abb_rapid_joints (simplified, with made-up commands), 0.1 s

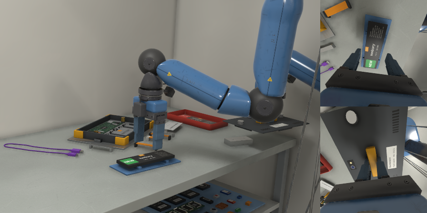R joints -46 18 94 0 -111 -79, 395 112 954, 0 0 -100, -81 -58 0, 21. L joints 76 -5 117 0 -113 51, 157 521 931, 0 0 -100, -80 -60 0, 72. Torso joints 767. Base. Camera -1106 593 1317, 97 -8 -22, -7 -100 6
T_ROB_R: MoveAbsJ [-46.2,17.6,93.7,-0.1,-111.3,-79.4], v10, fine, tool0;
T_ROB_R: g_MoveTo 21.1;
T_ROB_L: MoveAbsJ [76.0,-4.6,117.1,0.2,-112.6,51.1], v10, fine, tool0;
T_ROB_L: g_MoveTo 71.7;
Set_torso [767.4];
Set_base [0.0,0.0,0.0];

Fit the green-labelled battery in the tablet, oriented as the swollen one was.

T_ROB_R: MoveAbsJ [-46.2,17.6,93.7,-0.1,-111.4,-79.4], v10, fine, tool0;
T_ROB_R: g_MoveTo 0.0;
T_ROB_L: MoveAbsJ [75.9,-4.7,116.6,0.1,-112.0,51.1], v20, fine, tool0;
Set_base [0.1,0.1,0.0];
